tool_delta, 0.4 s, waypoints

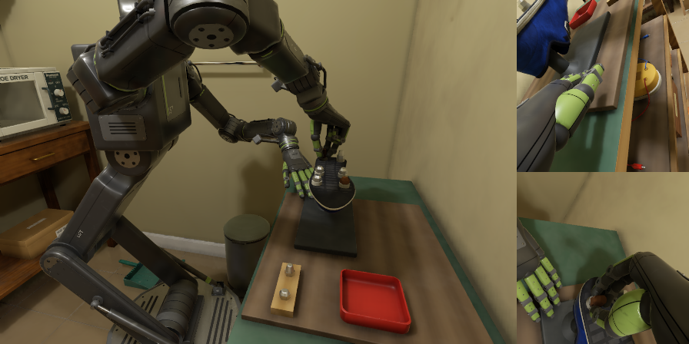R 165 233 690, 0 100 0, 82 1 57, 7, tips 16 36 124, 25 61 126, 6 55 123, -10 42 56, -22 42 51. L 106 404 804, 5 99 -15, -26 16 95, 29, tips 56 -104 74, 26 -141 100, 4 -153 102, -18 -145 97, -40 -123 85. Base. Camera 400, -1 38 93, 100 2 0

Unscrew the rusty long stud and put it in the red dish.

R500502500499500441493t498508497i498492498m501502501r500500500l500500500 L502507511491502500485t500500500i501498497m500526521r500500500l500500500 B500500500
